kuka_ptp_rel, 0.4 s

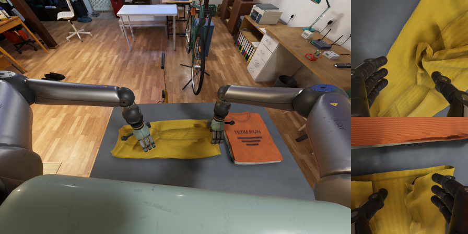R joints 83 28 -114 83 -71 7 -44, 485 -204 42, -24 -3 -97, -96 -14 24, 79, tips 0 -49 145, 23 48 146, 0 48 147, -23 47 147. L joints 88 47 -112 119 -66 -5 15, 388 195 99, -11 -10 -99, 80 58 -15, 79, tips 0 50 145, 23 -47 147, 0 -47 146, -23 -48 147. Torso joints 799. Base. Head 5 55. Camera 128 7 735, 57 5 -82, 9 -100 0

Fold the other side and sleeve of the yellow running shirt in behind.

R: GRIP(79.9)
L: PTP_REL {A1 3.04, A2 0.28, A3 0.49, A4 1.17, A5 -3.11, A6 -0.91, A7 -1.31}
L: GRIP(79.6)
